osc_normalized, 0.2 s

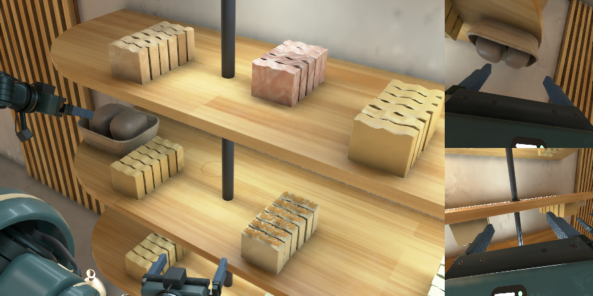R 382 -222 976, 91 36 -20, -38 92 -11, 110. L 540 278 1086, 81 -1 -58, -5 99 -8, 110. Camera -114 -639 1653, 69 48 -54, 57 -82 0

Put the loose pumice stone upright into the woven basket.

[0.000, 0.000, 0.000, 0.000, 0.000, 0.000, -1.00, -0.200, 0.011, 0.004, -0.013, -0.001, 0.008, -1.00]
